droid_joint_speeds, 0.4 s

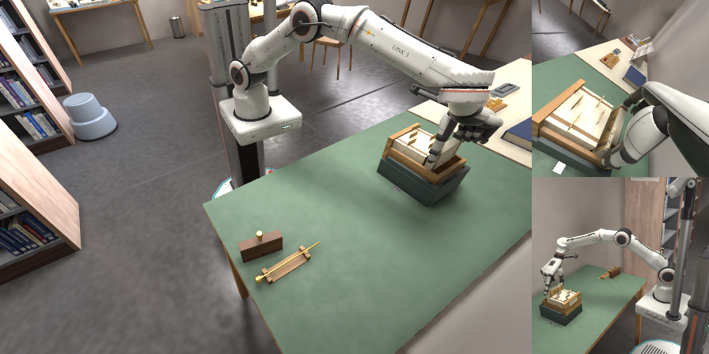R joints -23 48 59 -113 -80 112, 659 420 984, -1 8 -100, -13 99 9, 83, tips 22 -2 177, 21 141 178, 9 64 89, -15 60 80, -31 59 72. Torso joints 518. Base. Camera 1009 -313 1492, -67 25 -70, 40 91 -6

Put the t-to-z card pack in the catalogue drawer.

[-0.10, 0.02, 0.04, -0.23, 0.14, 0.06, 0.50, 0.000, 0.000, 0.000, 0.000, 0.000, 0.000, 0.000, 0.000, 0.000, 0.000, 0.000, 0.000, 0.000, 0.000, 0.000, 0.000, 0.000, 0.000, 0.000]
